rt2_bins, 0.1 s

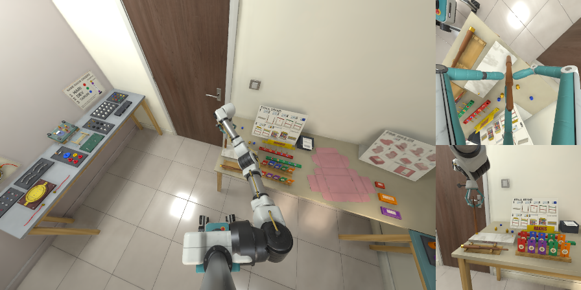R 743 -96 217, 0 0 -100, 99 -13 0, 21, tips 0 -17 167, 14 8 167, -15 8 167. Base. Camera 50 -7 1196, 53 -1 -85, -3 -100 0

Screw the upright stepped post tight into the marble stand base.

0 128 128 128 128 128 171 225 128 128 128 128 128 128 128 128 128 128 128 128
